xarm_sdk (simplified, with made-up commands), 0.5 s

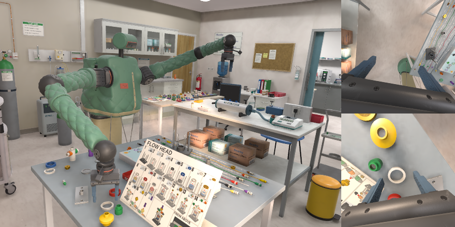R 856 -690 47, 0 0 -100, -60 -80 0, 76. L 742 430 548, 0 0 -100, 0 -100 0, 110. Base. Camera 1641 -1221 642, -63 74 -23, 75 66 5
right.set_servo_cartesian([855.7, -689.8, 46.9, 180.0, -0.2, -36.6])
right.set_gripper_position(587)
left.set_servo_cartesian([742.4, 430.1, 547.9, -180.0, 0.1, 0.0])
left.set_gripper_position(850)
base.move(0.0, 0.0, 0.0)

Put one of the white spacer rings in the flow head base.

right.set_servo_cartesian([854.1, -681.9, 43.7, 180.0, -0.1, -40.2])
left.set_servo_cartesian([742.6, 430.1, 547.8, -180.0, 0.1, 0.0])
base.move(-0.1, 0.1, 0.0)
